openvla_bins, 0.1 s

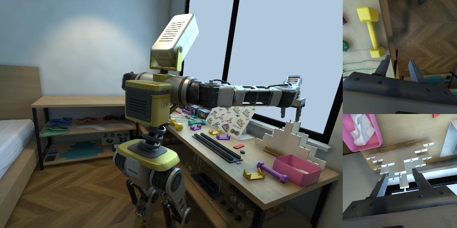R 672 20 966, 15 92 36, -46 -26 85, 66. L -70 -42 1394, -8 96 26, -99 -5 -11, 50. Base. Camera 471, 8 -96 -25

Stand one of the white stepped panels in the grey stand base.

130 139 133 128 128 128 153 128 128 128 128 128 128 116 128 128 128
